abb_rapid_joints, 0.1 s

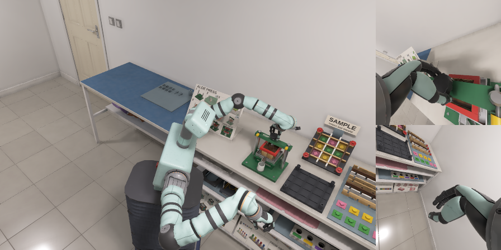R joints -2 107 48 105 131 -97 52, 459 -401 312, 0 0 -100, 100 8 -1, 17, tips 13 24 105, 20 54 105, 5 54 105. L joints 139 43 -138 63 163 -124 174, 604 289 235, 1 0 -100, 32 -95 0, 53, tips 13 -6 105, 20 -72 106, 5 -72 106. Torso joints 157. Base. Camera 236 -1007 1240, -10 79 -61, 99 15 3
T_ROB_R: MoveAbsJ [-1.8,106.8,48.0,105.0,130.5,-96.9,52.3], vmax, fine, tool0;
T_ROB_R: g_MoveTo 17.5;
T_ROB_R: Set_thumb [13.0,24.2,104.5];
T_ROB_R: Set_index [19.8,54.3,105.2];
T_ROB_R: Set_middle [5.4,54.4,105.1];
T_ROB_L: MoveAbsJ [139.4,43.0,-138.0,62.6,163.0,-123.9,174.0], vmax, fine, tool0;
T_ROB_L: g_MoveTo 53.4;
T_ROB_L: Set_thumb [13.0,-6.2,104.6];
T_ROB_L: Set_index [19.8,-72.0,105.5];
T_ROB_L: Set_middle [4.9,-72.4,105.6];
Set_torso [157.1];
Set_base [0.0,0.0,0.0];

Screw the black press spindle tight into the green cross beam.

T_ROB_R: MoveAbsJ [-1.8,106.7,48.0,105.0,130.5,-96.8,52.2], vmax, fine, tool0;
T_ROB_R: g_MoveTo 17.8;
T_ROB_R: Set_thumb [13.1,24.0,104.5];
T_ROB_L: MoveAbsJ [139.4,43.0,-138.0,62.6,163.1,-124.0,174.0], vmax, fine, tool0;
T_ROB_L: g_MoveTo 32.2;
T_ROB_L: Set_thumb [13.0,-14.2,104.6];
T_ROB_L: Set_index [19.8,-68.1,105.5];
T_ROB_L: Set_middle [4.9,-67.4,104.6];
